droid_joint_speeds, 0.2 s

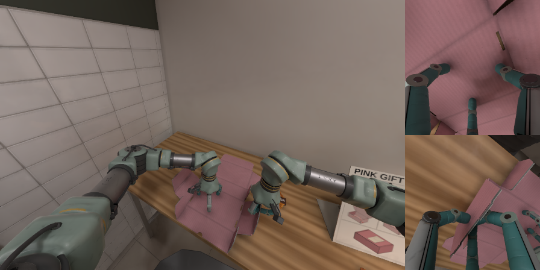R joints 83 23 -91 104 -130 104 146, 460 -53 903, 1 3 -100, 13 99 3, 1, tips 0 -12 132, 6 3 131, -5 3 130. L joints 73 34 -90 98 -135 98 117, 489 159 817, 0 -1 -100, 14 99 -1, 93, tips 0 55 146, 47 -27 147, -47 -27 147. Torso joints 369. Base. Camera 106 34 1427, 79 32 -52, 38 -93 0

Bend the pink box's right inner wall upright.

[0.25, -0.51, -0.16, -0.44, 0.08, 0.32, -0.09, 1.00, 0.000, 0.000, 0.000, -0.006, -0.002, -0.003, 0.000, 0.000, 0.000, 0.00, 0.00, 0.00, 0.00, 0.00, 0.00, 0.00, 0.34, 0.000, -0.007, 0.002, 0.000, 0.000, 0.000, 0.000, 0.000, 0.000, 0.000, 0.000, 0.000, 0.00]
